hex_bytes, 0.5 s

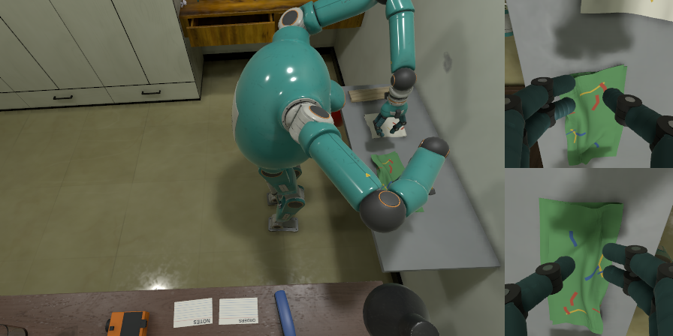R 492 890 456, 11 99 1, -97 11 -20, 24, tips 0 -21 145, 12 20 146, -12 20 146. L 483 886 708, 9 99 -11, 100 -9 2, 24, tips 0 21 145, 12 -20 147, -12 -20 146. Base. Camera 1840, -4 85 53, 100 5 0

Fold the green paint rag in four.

7CE73778B79D800768CE88008008008008008008008008008BA8C677783A8C27F9CE4800800800800800800800800800800800800
